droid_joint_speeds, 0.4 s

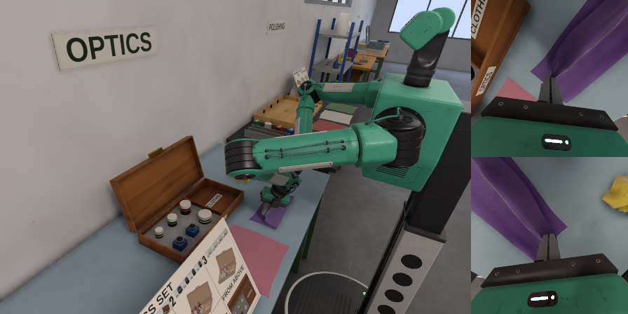R joints 80 20 -130 115 -142 64 -124, 439 -74 49, 33 1 -94, 83 -47 29, 1. L joints 79 27 -129 117 -144 64 -128, 439 117 48, 32 0 -95, -83 -47 -29, 2. Torso joints 776. Base. Camera 155 1039 829, 38 -79 -48, -88 -46 6

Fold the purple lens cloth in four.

[-0.09, -0.04, -0.03, -0.14, -0.13, -0.04, 0.03, 1.00, -0.08, -0.02, -0.02, -0.14, -0.13, -0.05, 0.02, 1.00, 0.000, 0.000, 0.000, 0.000]
